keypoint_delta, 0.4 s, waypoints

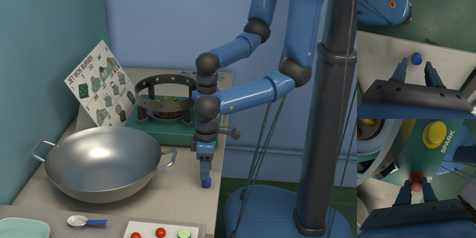R 85 773 1349, 0 100 0, 94 0 35, 30. L 70 810 1107, 0 100 0, -16 0 -99, 45. Base. Camera 866, -1 49 87, 100 2 0

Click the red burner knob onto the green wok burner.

R500510500527501510472501489 L500500500 B500500500
